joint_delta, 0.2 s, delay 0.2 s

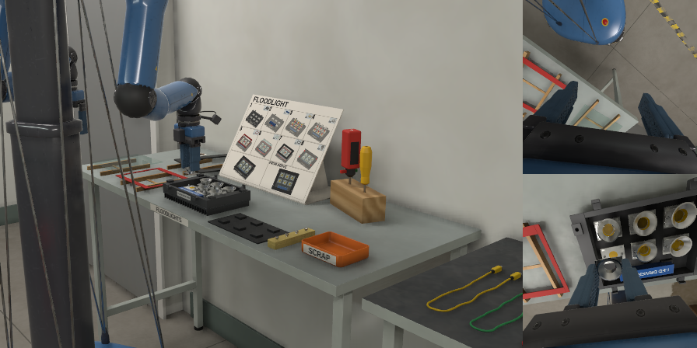R joints -4 -28 121 0 -93 -146, 262 -205 98, 0 -1 -100, -50 -87 1, 36. L joints -3 -29 137 0 -108 2, 251 209 182, 0 0 -100, 0 100 0, 94. Torso joints 816. Base. Camera -1382 -1039 557, 91 34 -26, 35 -94 0

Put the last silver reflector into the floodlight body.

R499502473500525501491 L501500500500500500500 B500500500
